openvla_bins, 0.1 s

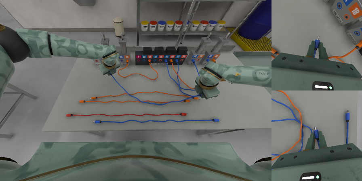R 381 23 516, 41 44 80, 14 84 -53, 14. L -172 -118 606, -25 22 94, 79 -52 33, 14. Base. Head 0 58. Camera 521, 0 -53 -85

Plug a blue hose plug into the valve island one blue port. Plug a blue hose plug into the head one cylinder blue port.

121 113 133 129 119 117 1 126 122 128 128 131 133 1 128 128 128 128 128
